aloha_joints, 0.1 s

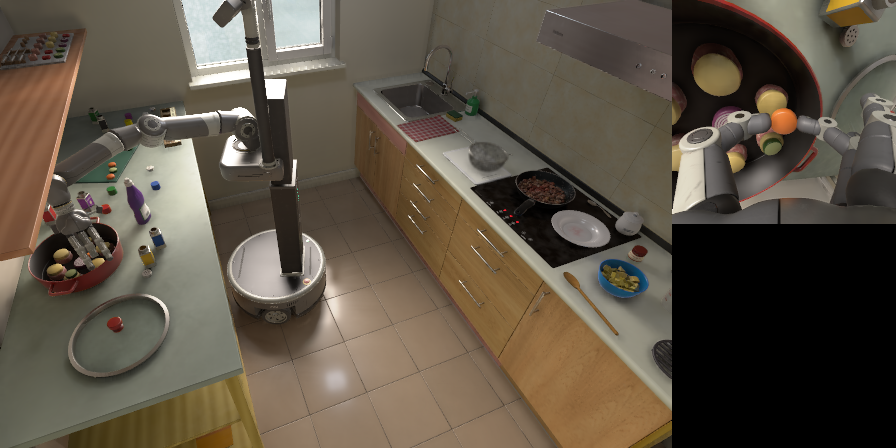R joints -29 73 56 36 -61 94 -106, 538 615 84, -23 29 -93, -65 66 36, 30, tips 0 -28 158, 30 105 171, 0 26 160, -30 106 171. Torso joints 801. Base. Camera -294 1589 1122, -3 -73 -68, -100 4 0
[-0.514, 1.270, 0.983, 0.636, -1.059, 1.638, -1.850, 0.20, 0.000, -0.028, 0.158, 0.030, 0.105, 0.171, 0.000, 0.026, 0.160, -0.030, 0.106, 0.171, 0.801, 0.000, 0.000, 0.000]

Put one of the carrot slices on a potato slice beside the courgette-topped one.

[-0.491, 1.270, 0.975, 0.720, -1.059, 1.544, -1.789, 0.10, 0.000, -0.025, 0.157, 0.030, 0.106, 0.171, 0.000, 0.022, 0.158, -0.030, 0.106, 0.171, 0.801, 0.000, 0.000, 0.000]
